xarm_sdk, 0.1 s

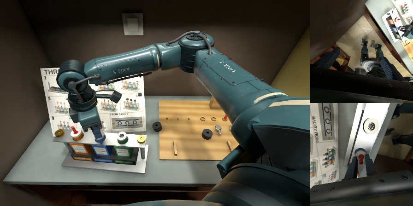R 449 -63 166, 1 0 -100, -99 15 -1, 20. L 331 253 542, 0 0 -100, 0 -100 0, 110. Base. Head -35 41. Camera 98 -48 550, 61 -43 -66, -58 -82 0
right.set_servo_cartesian([448.7, -63.4, 166.0, -179.6, 0.1, -98.9])
right.set_gripper_position(152)
left.set_servo_cartesian([331.0, 253.1, 542.1, 180.0, 0.0, 0.0])
left.set_gripper_position(850)
base.move(0.0, 0.0, 0.0)
head.move(-35.2, 41.3)

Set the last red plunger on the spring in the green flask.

right.set_servo_cartesian([448.7, -63.4, 180.0, -179.6, 0.1, -98.9])
base.move(-0.2, -0.1, 0.0)
head.move(-35.0, 41.3)
